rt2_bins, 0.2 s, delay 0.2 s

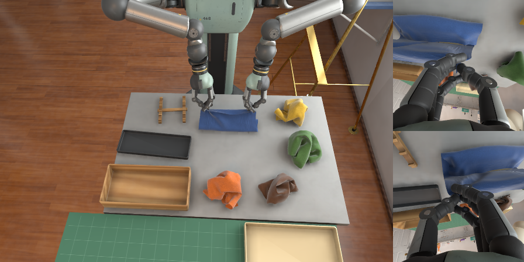R 527 -51 911, 43 14 -89, -4 99 13, 0, tips 0 -7 144, 23 -3 143, 0 9 149, -23 -7 143. L 528 142 910, 44 -13 -89, 7 99 -11, 0, tips 0 6 144, 23 5 143, 0 -10 149, -23 8 143. Base. Camera 1269 -16 1870, -54 -6 -84, -5 100 -4

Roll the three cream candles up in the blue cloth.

0 116 128 119 128 122 128 255 128 128 128 128 127 128 128 128 128 128 128 128 116 128 119 130 122 128 255 128 128 128 128 128 128 128 128 128 128 128 128 128 128 128
